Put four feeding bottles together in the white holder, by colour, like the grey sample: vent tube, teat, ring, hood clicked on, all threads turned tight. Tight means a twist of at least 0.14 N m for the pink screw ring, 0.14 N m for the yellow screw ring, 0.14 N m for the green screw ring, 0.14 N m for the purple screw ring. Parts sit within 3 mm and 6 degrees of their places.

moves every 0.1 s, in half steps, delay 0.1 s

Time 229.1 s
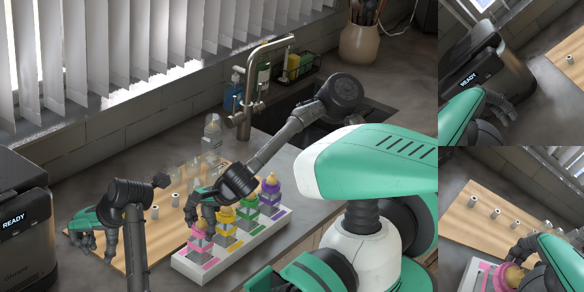C532 R510761580500600500438500578044t515517625i524576625m506576625r490540566l478539560e585690617 L461734523500600500577500437034t515478624i523429625m506429625r490460566l478461559e498724433

R499500498500526500500m500501500
R500500500500554500500t499501500i500501501m500499500
R500500500498582501500t500512499i500497500m500494499r500500499l501500499
R500502500498600501500t501521496i499492498m500489497r500500497l501500497
R500502500499606498500t503527494i499488497m499487496
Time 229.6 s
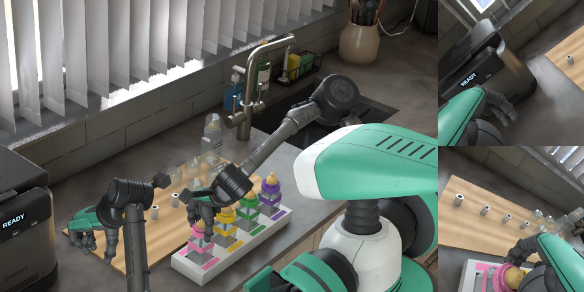C532 R510761580500600499464500593044t515516625i524574626m506575625r490540566l478539560e579690612 L461734523500600500577500437034t515478624i523429625m506429625r490460566l478461559e498724433

R500502500499606498500m499486496r500500497e444518447
R500500500500606500500t502526494i498487498m499485496r500500497l501501497e447542467
R502500499500606500500e450560484
R501502502499606498500r500500497e463544483
R501502502500606500500i499488497r500500497l500500498e477514474
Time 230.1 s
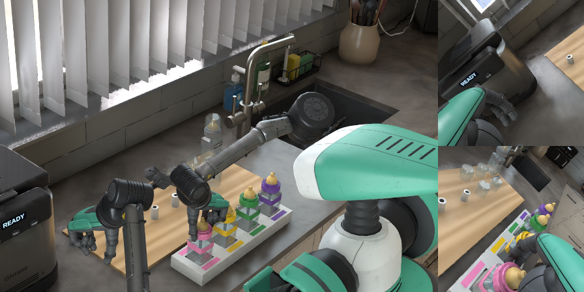C532 R510762580500600500556500583040t515518624i523572625m506574625r490540561l479540555e565698602 L461734522500600500577500437034t515478624i523429625m506429625r490460566l478461559e498724433

R500502500500606500500e486508481
R501500497498606501500r500501497l500500498
R500502500498606501500e499536529
R499502503498606501500e508548551
R499502503500606500500m500486496r499501499l500501499
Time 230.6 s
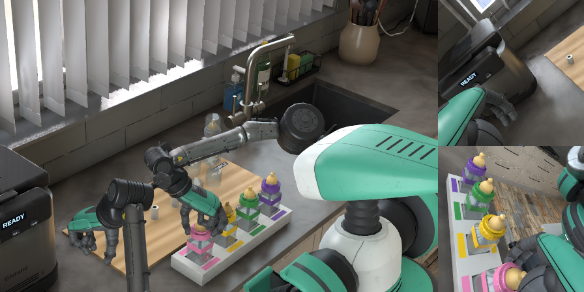C532 R510762579500600500600500503040t515518624i524572625m506574625r490541558l479540553e562703601 L461734522500600500577500437034t515478624i523429625m506429625r490460566l478461559e498724433

R501502502500606500500
R502500499501606502500
R501500502499606503500r500501499l500501499e564502573
R499500503499606503500
R499502503498608501500
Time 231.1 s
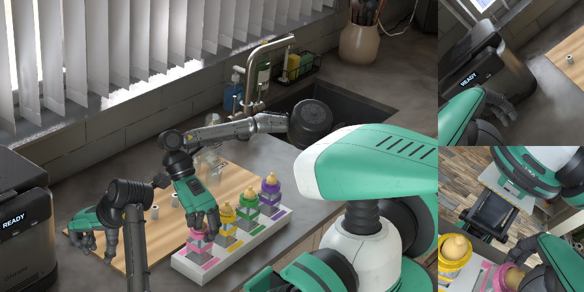C532 R510762580501600500553500415040t515518624i524572625m506574625r490542556l478541551e575707620 L461734522500600500577500437034t515478624i523429625m506429625r490460566l478461559e498724433

R501502502499608503500e588468552
R501500502499580503500
R500500500499538503500
hold
R498500501501502502500
